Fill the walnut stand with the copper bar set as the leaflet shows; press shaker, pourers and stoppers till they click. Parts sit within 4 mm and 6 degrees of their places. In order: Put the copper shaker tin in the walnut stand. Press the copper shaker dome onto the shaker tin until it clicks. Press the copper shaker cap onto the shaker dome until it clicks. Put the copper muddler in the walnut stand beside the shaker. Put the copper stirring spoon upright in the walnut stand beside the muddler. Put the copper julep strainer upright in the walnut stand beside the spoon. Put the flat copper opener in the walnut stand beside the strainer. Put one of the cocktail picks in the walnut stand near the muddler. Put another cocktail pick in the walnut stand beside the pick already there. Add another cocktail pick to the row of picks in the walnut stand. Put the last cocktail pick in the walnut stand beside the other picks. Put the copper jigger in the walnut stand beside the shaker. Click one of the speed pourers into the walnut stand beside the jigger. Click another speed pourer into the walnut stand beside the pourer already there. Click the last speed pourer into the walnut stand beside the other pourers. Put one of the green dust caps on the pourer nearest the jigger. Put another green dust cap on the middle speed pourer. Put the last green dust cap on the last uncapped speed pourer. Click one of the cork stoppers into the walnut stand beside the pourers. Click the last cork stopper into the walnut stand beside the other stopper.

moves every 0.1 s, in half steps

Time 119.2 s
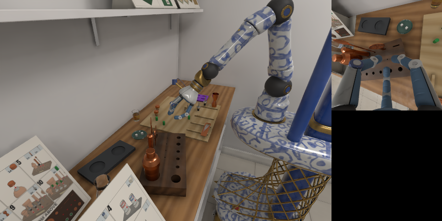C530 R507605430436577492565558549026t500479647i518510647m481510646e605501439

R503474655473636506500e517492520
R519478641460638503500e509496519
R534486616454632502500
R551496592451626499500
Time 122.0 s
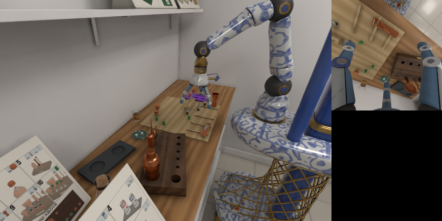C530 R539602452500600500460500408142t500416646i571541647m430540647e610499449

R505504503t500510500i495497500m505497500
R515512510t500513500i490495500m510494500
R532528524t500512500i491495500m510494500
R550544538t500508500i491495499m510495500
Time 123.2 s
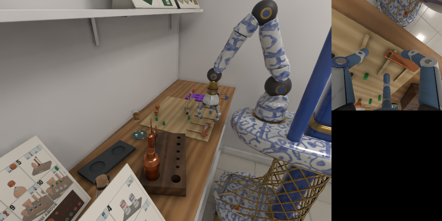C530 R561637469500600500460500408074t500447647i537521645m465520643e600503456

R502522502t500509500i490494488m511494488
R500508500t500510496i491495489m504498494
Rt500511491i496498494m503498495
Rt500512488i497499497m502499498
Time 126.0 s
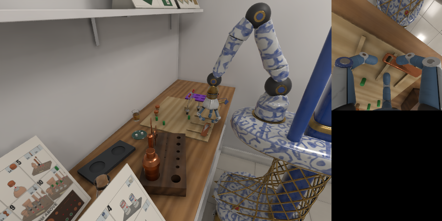C530 R562642468500600500460500408045t500470633i526515633m474515633e595505457

R502516498
R500516500
R500516500
R500516500
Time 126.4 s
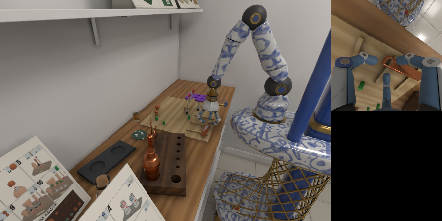C530 R562646468500600500460500408045t500470633i526515633m474515633e592507458

R500516500
R500514500
R500512500
R500510500
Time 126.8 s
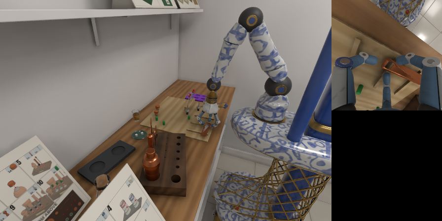C530 R562649468500600500460500408045t500470633i526515633m474515633e589509459

R500508500
R500506500
Ri500500501
hold
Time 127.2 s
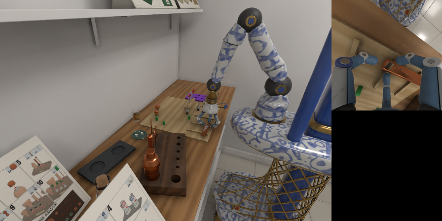C530 R562649468500600500460500408044t500470633i526515632m474515632e588510460

Rm500501501
hold
Ri500500502
hold
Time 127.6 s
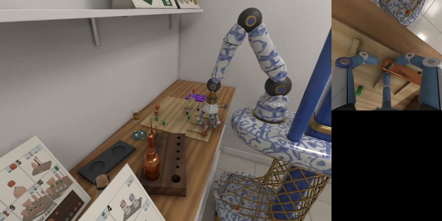C530 R562649468500600500460500408044t500470633i526515632m474515632e588510460

Rm500501502
Rt500506500i496498501m504498501
hold
Rt500506500
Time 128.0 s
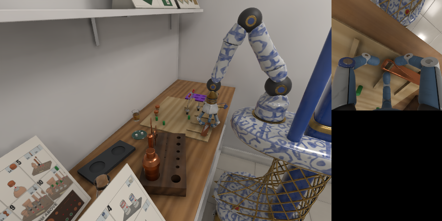C530 R562649468500600500460500408037t500475633i523514632m477513632e588510460

Rt500504500i496498501m504498501
Ri497498501m504498501
Rt500498499i500499500m501500500
Rt500500498i497498498m504498498
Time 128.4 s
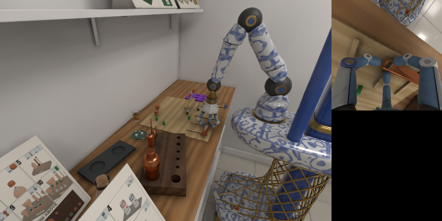C530 R562649468500600500460500408034t500476632i523513632m478513632e588509460

Rt500501498i495497497m505497497
hold
Rm505498498
hold
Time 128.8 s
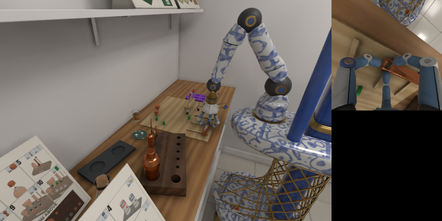C530 R562649468500600500460500408032t500478631i523511631m478511631e588510460

hold
hold
hold
hold
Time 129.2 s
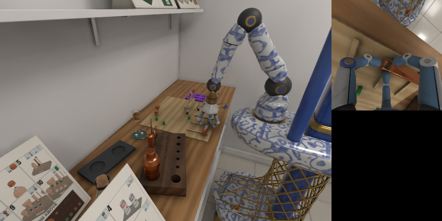C530 R562649468500600500460500408032t500478631i523511631m478511631e588510460

hold
hold
hold
hold
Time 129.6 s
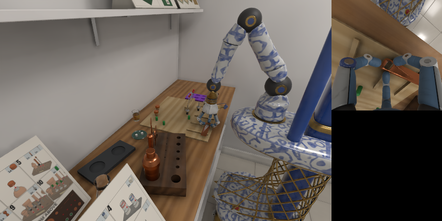C530 R562649468500600500460500408032t500478631i523511631m478511631e588510460

hold
hold
hold
hold
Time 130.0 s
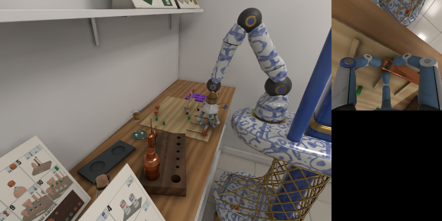C530 R562649468500600500460500408032t500478631i523511631m478511631e588510460

hold
hold
hold
hold
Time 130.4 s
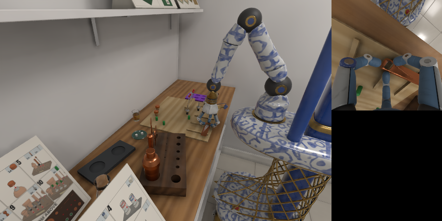C530 R562649468500600500460500408032t500478631i523511631m478511631e588510460

hold
hold
hold
hold
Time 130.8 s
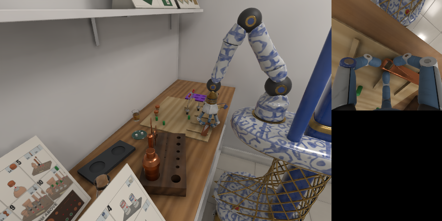C530 R562649468500600500460500408032t500478631i523511631m478511631e588510460

hold
hold
hold
hold
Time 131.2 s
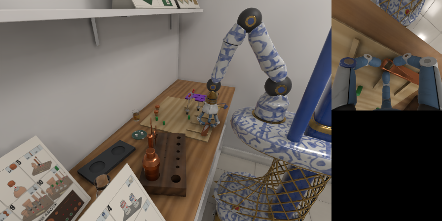C530 R562649468500600500460500408032t500478631i523511631m478511631e588510460

hold
hold
hold
hold
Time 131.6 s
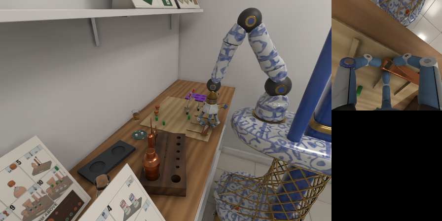C530 R562649468500600500460500408032t500478631i523511631m478511631e588510460

hold
hold
hold
hold
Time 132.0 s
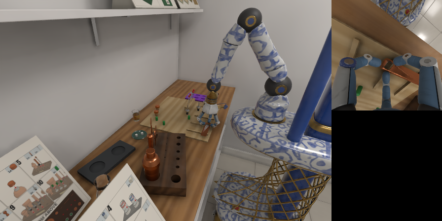C530 R562649468500600500460500408032t500478631i523511631m478511631e588510460

hold
hold
hold
hold
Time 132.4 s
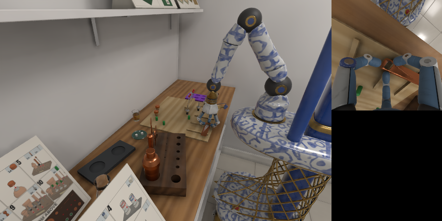C530 R562649468500600500460500408032t500478631i523511631m478511631e588510460

Ri495499499
hold
hold
hold
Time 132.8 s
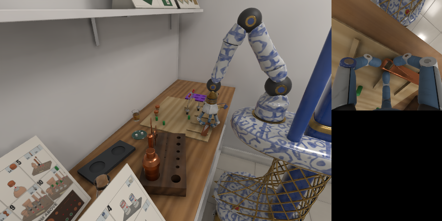C530 R562649468500600500460500408032t500478631i523512631m478511631e588510460

hold
hold
hold
hold
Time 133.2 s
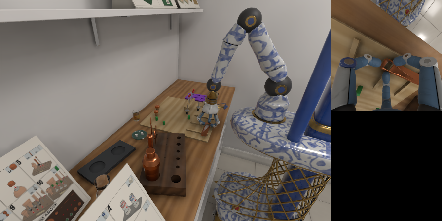C530 R562649468500600500460500408032t500478631i523512631m478511631e588510460

hold
hold
hold
hold
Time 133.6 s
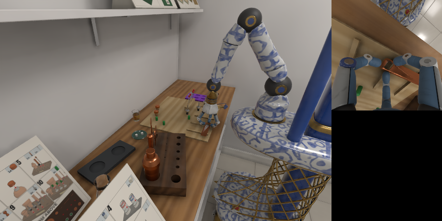C530 R562649468500600500460500408032t500478631i523512631m478511631e588510460

hold
hold
hold
hold
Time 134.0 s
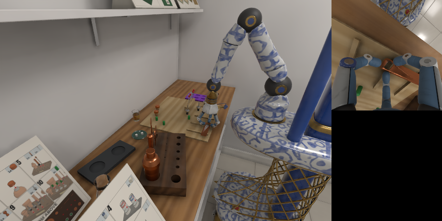C530 R562649468500600500460500408032t500478631i523512631m478511631e588510460

hold
hold
Rt500495502
Ri497499499m503499499
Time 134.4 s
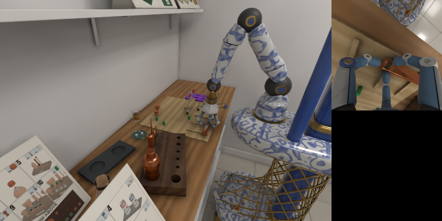C530 R562649468500600500460500408034t500476632i523512631m478511631e588510460

Rt500495502
hold
hold
hold
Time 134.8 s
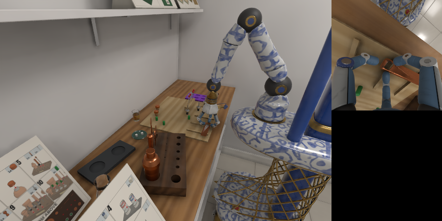C530 R562649468500600500460500408036t500473633i523511631m478511631e588510460

Ri498500499m502500499
hold
hold
hold
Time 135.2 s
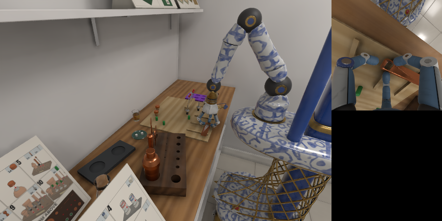C530 R562650468500600500460500408036t500472633i523512631m477512631e588510460

hold
R500494500
R500486498
R497476494
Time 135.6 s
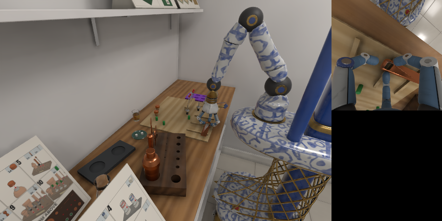C530 R562648467500600500460500408036t500472633i523512631m477512631e589509459

R497468492
R495464491
R496464488
R494464485
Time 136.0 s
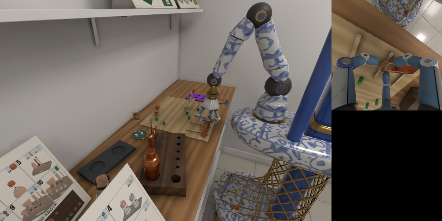C530 R561640465500600500460500408036t500472633i523512631m477512631e595505456

R492466483
R491470481
R494476483
R497486490
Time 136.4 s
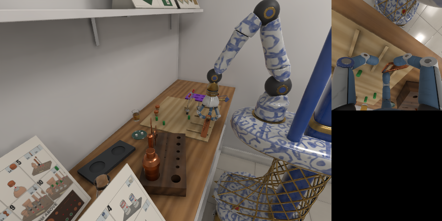C530 R559635462500600500460500408036t500472633i523512631m477512631e600502453

hold
R500498500
hold
Rt500505499
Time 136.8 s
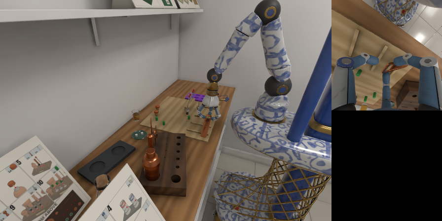C530 R559634461500600500460500408036t500472633i523512631m477512631e601502453

Rt500502502
Rt500502502
Rt500502502
Rt500502502
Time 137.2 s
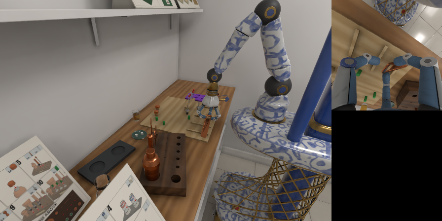C530 R559634462500600500460500408034t500476635i523512631m477512631e601502453

Rt500502502
Rt500502502
hold
hold
